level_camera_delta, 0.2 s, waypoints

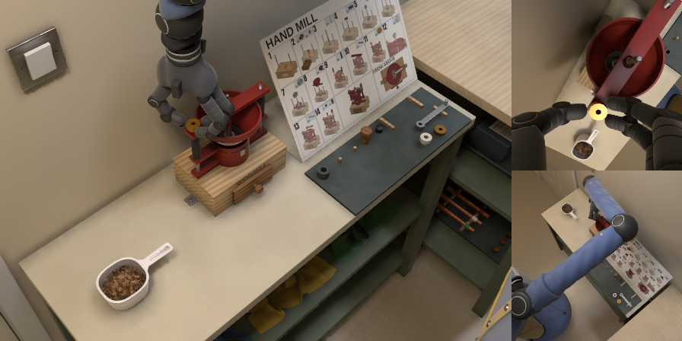R -120 878 823, 0 100 0, 94 0 -34, 27, tips 0 -26 159, 15 24 160, -15 24 161. Base. Camera 1095, 0 78 63, 100 0 0

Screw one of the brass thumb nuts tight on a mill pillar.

R501500498500408500499t500501500i500501501m500500500 B500500500
